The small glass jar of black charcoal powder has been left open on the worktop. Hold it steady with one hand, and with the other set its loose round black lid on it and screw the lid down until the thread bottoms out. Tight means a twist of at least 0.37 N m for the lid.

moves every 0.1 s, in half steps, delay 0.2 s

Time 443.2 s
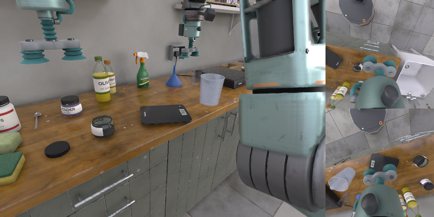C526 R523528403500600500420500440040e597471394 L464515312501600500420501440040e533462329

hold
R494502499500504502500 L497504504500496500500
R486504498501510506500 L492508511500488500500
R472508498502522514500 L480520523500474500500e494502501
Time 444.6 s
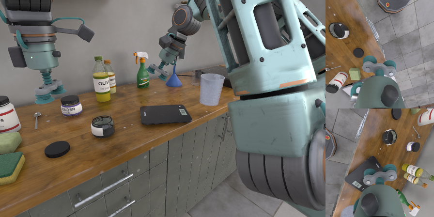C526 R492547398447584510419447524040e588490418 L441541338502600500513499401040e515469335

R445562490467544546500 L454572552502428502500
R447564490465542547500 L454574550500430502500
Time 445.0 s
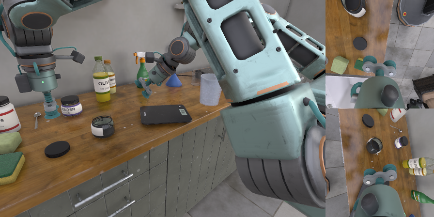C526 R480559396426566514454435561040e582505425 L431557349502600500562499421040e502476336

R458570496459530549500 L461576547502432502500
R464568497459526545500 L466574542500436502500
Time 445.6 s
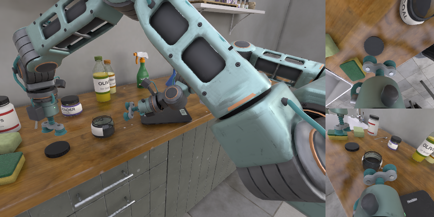C526 R467580395407533517504462593040e576535432 L420580363501600500598499481040e486491339

R494522501486504516500 L492524511500480502500
R498512500493502509500 L497512506502490502500
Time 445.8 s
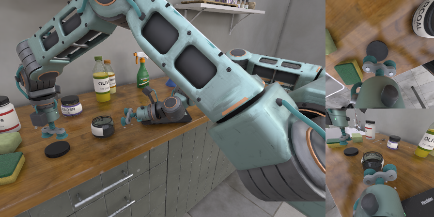C526 R466585396405525518511473596040e575540432 L418585365501600500600499496040e483494339

hold
L500500498500498500500
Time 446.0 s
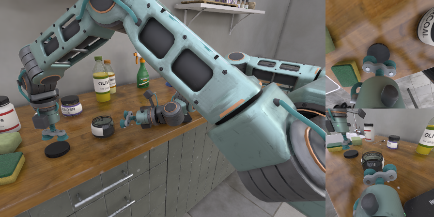C526 R465586396404523518513475596040e575542431 L417586366500600500600500499040e483495339

hold
hold
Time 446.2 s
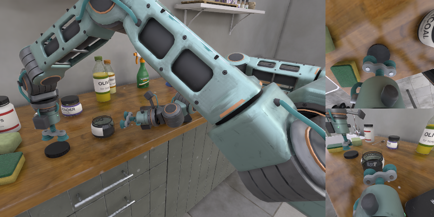C526 R465586395404522518513475596040e574542431 L417586366500600500600500499040e483495339

R496502501 L502504502
R488504502500500500460 L504510501500502500460
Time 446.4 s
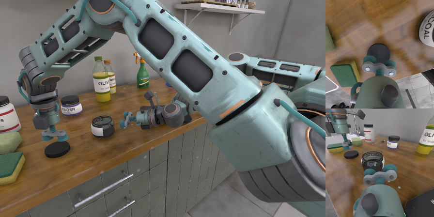C526 R465586395404522518512475596040e574542431 L417586366500600500600500500040e482495339

R480506501 L504518501
R473508502 L506524501
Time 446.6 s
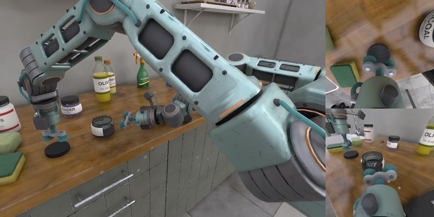C526 R464586396404522518512475596040e574543430 L418587366500600500600500499040e482495340

R471508502 L506524501
R475506505 L504522503
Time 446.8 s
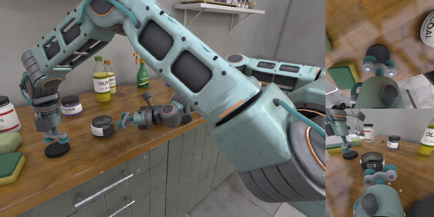C526 R460588396404523518512475596000e572544429 L418590366500600500600500499000e482496340

R481504503 L504518503
R486502502 L502516500
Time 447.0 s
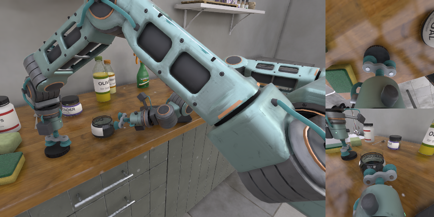C526 R458588396404523518512475596000e571545427 L419593366500600500600500499000e482498341

R490500501 L502514498
R492500501 L500512500e501508510
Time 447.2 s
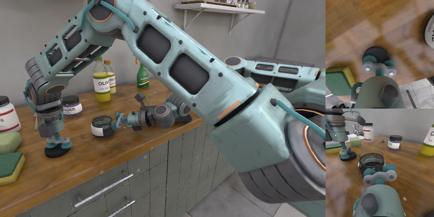C526 R457588397404522518513475596000e570545426 L419594366500600500600500499000e481498341

R493500503 L500508500
R493500503
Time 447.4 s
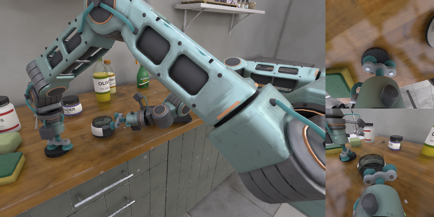C526 R456588397404522517511475596000e570545425 L419595366500600500600500499000e481499342

hold
hold
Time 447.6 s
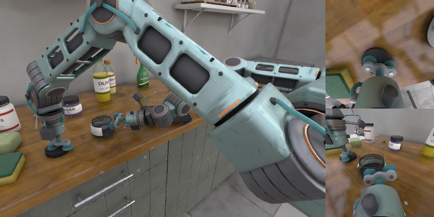C526 R455588397404523517511475596000e570545425 L419595366500600500600500499000e481499343

hold
R500502500 L500488500500498500500
R498504500 L500468500
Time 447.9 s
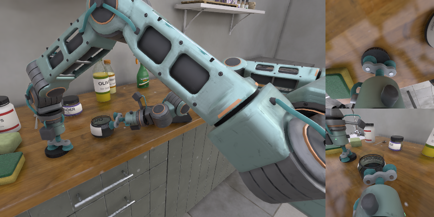C526 R455588397404523517511475596000e570545425 L419595366500600500600500499000e481499343

L504438503500500502500
L509418507
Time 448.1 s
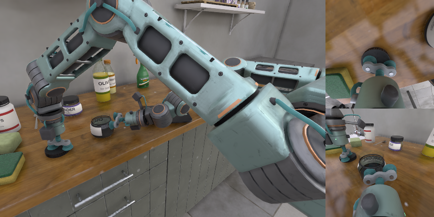C526 R455588397404522517511475596000e570546425 L419592366499600500600501499000e482497342

L520408519500500502500
L534412533502500502500
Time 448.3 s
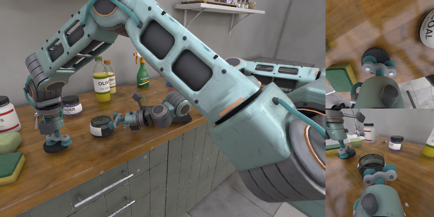C526 R455588397404522517511475596000e570546425 L419586367498600500600502499000e486492341

L554436548502500502500
L568462560500500502500
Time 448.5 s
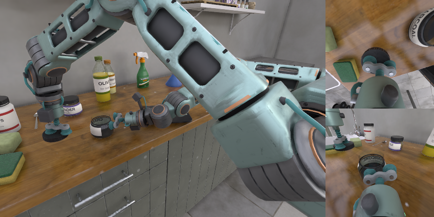C526 R455588397404522517511475596000e570546425 L423574370496600501600504499000e491486340

L575486567500500502500e556482532
L575504569502500502500
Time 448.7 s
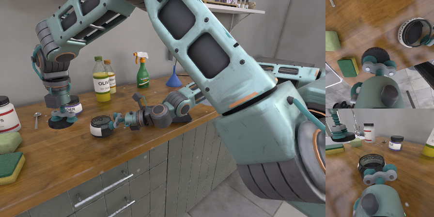C526 R455588397404522517511475596000e570546425 L429570375495600501600505499000e497482342

L566516562
L555520550502500500500
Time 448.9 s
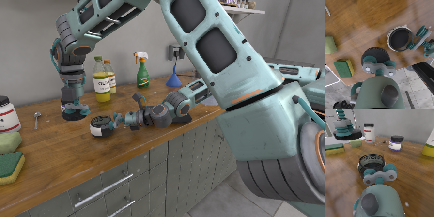C526 R455588397404522517511475596000e570546425 L437569382493600501600507499000e504481346

L540522534500500500500
L523518522
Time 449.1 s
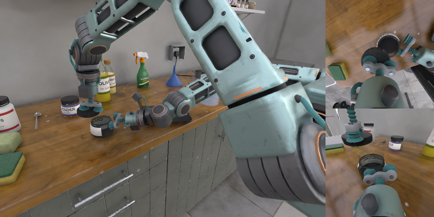C526 R455588397404522517511475596000e570546425 L445571390492600502600508499000e507481349

L509512509
L502504502
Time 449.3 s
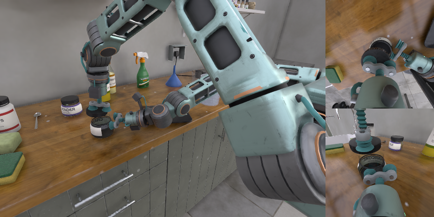C526 R455588397404522517511475596000e570546425 L448573392491600501600509499000e509482351

hold
hold
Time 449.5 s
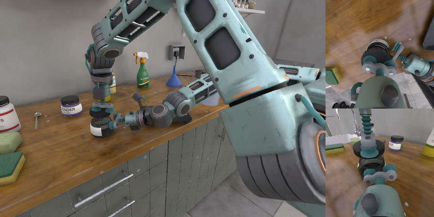C526 R455588397404522517511475596000e570546425 L448574393491600501600509499000e509482351

L500504502
L502510502
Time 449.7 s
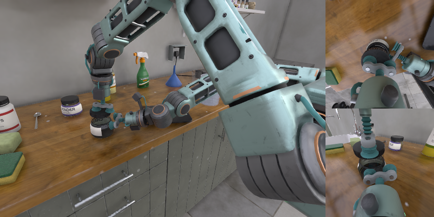C526 R455589397404522517511475596000e570546425 L448574393491600502600509499000e509482351

L502514502
L500514502
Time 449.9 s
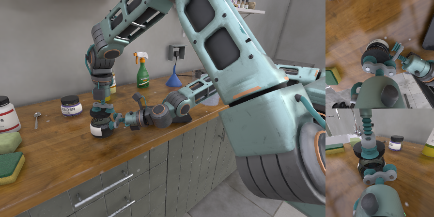C526 R455589397404522517511475596000e570546425 L449575393491600501600509499000e508482351

L498510502
L496508501
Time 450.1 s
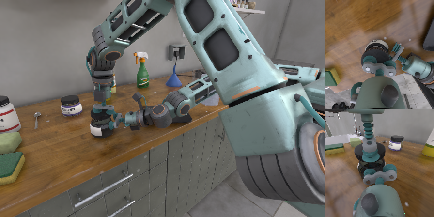C526 R455589397404522517511475596000e570546425 L449576393491600502600509499000e508483352

L492506501
L490506501500500498500
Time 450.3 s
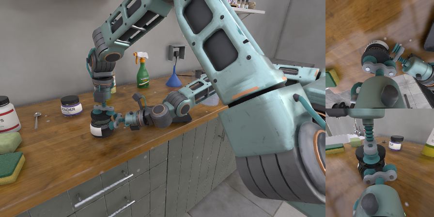C526 R455589397404522517511475596000e570546425 L448577393491600502600509499000e508483352

L494504501499500494500
R500502500 L496504499499500490500
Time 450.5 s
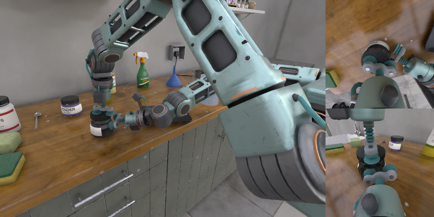C526 R455589397404522517511475596000e570546425 L447577394492600501600508499000e507484352

L498506500500500488500
L502506498498500488500
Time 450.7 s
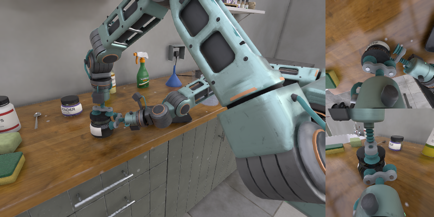C526 R455589397404522517511475596000e570546425 L447578394495600501600505499000e505485351

hold
hold
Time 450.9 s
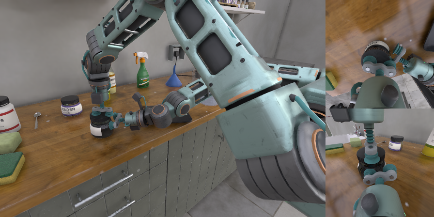C526 R455589397404522517511475596000e570546425 L447578393500600500600500499000e502486351

hold
L500504500
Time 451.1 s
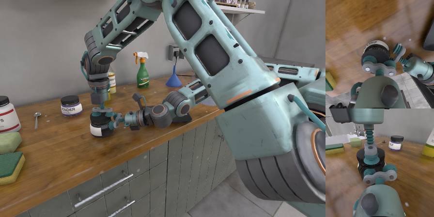C526 R455589397404522517511475596000e570546425 L448578393500600500600500499000e502486351

L500510500500502498500
L500508500500516498500
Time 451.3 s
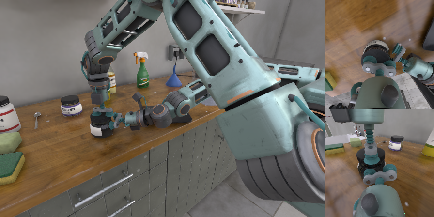C526 R455589397404522517511475596000e570546425 L448578393500600500600500499000e502486351

L498506498500532498500
L499506496500554498500
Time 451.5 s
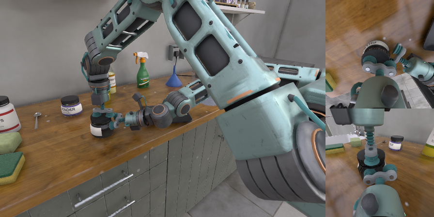C526 R455589397404522517511475596000e570546425 L448579393500600500600500494000e502486351

L497506493500574498500e515510520
L497506493498590498500
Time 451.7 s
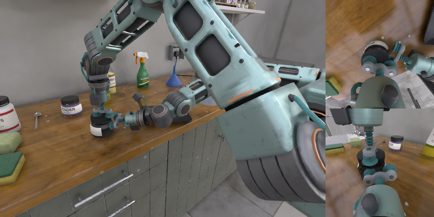C526 R455589397404522517511475596000e570546425 L448579393500600501595500469000e503486352

L495506493498602500500
L493506495498606498500
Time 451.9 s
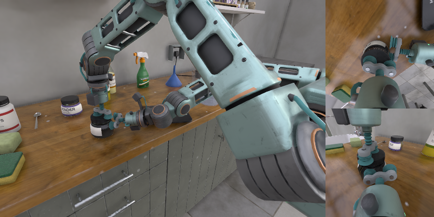C526 R455589397404522517511475596000e570546425 L447579392500600501584500446000e505488355

L493506495498608498500
L492506497500608500500
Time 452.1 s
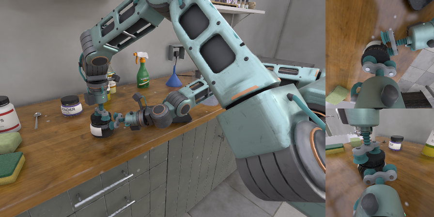C526 R455589397404522517511475596000e570546425 L447579391500600500557500418000e505489357

L492506499498608500500
L492506503498610500500
